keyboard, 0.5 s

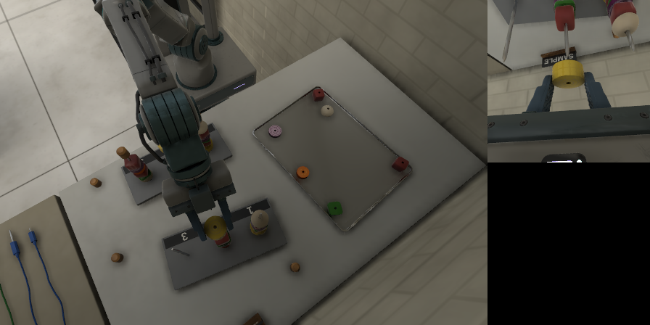R -60 497 84, 22 80 -56, 93 0 37, 42. Base. Camera 712, -1 92 40, 100 1 0

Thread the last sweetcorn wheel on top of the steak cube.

> f10 s1 x1
